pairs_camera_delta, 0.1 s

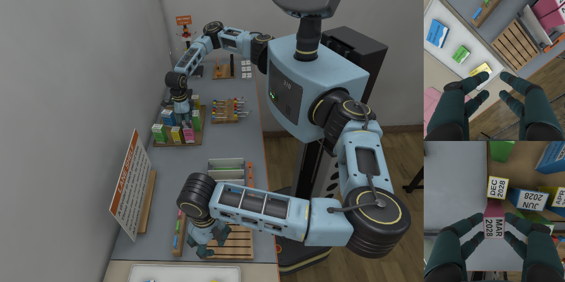R -116 -84 1148, 12 71 69, 4 -70 71, 31, tips 19 -24 130, 19 23 130, -19 23 130, -19 -24 130. L -2 263 650, 12 71 70, 74 -53 41, 17, tips 19 16 131, 19 -16 131, -19 -17 131, -19 16 131. Base. Camera 1656, -12 -71 -70

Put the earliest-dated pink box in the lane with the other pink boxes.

R: position x=+20 y=+10 z=-50 rotation rx=-0.7 ry=-7.8 rz=-6.3 grip=-15 thumb thumb_x=+0 thumb_y=+7 thumb_z=-2 index index_x=+0 index_y=-12 index_z=-3 middle middle_x=+0 middle_y=-12 middle_z=-3 ring ring_x=+0 ring_y=+11 ring_z=-3 | L: position x=+0 y=+0 z=+0 grip=+1 thumb thumb_x=+0 thumb_y=+0 thumb_z=+0 index index_x=+0 index_y=+0 index_z=+0 middle middle_x=+0 middle_y=+1 middle_z=+0 ring ring_x=+0 ring_y=-1 ring_z=+0 | base forward=+0 left=+0 turn_left=+0.0
